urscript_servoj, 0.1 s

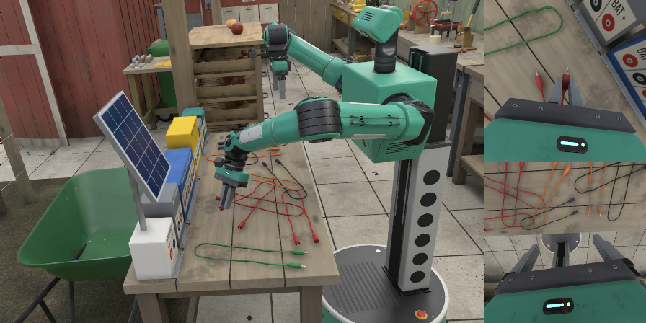R joints 123 40 -87 120 -56 98 -97, 403 -133 1171, 0 0 -100, 0 -100 0, 110. L joints 110 29 -124 99 79 -71 111, 661 196 909, 33 26 -91, 62 -78 0, 13. Torso joints 584. Base. Camera 687 1337 1610, -7 -90 -44, -99 12 -8
servoj([2.1484, 0.7003, -1.5169, 2.0910, -0.9723, 1.7078, -1.6961]) # right
rq_move(0) # right
servoj([1.9210, 0.5000, -2.1701, 1.7289, 1.3724, -1.2341, 1.9307]) # left
rq_move(224) # left
set_torso([0.584])
set_base([0.000, 0.000, 0.0000])

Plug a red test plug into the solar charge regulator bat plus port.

servoj([2.1491, 0.7000, -1.5164, 2.0898, -0.9717, 1.7088, -1.6968]) # right
servoj([1.9359, 0.5181, -2.1573, 1.7529, 1.3565, -1.1882, 1.7854]) # left
rq_move(255) # left
